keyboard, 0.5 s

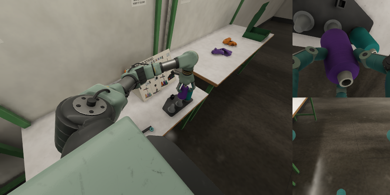R 636 220 -158, 74 34 58, 40 47 -79, 142, tips 0 -82 147, 71 41 147, -71 41 147. L 259 525 515, 18 98 8, 8 -10 99, 43, tips 0 29 147, 27 -16 146, -25 -14 146. Base. Head 50 50. Camera 711, 0 77 64, 100 0 0

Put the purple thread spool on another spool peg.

L> d3 f37 w2 i1 l1 x15 index 1 1 -1 middle 0 -1 0
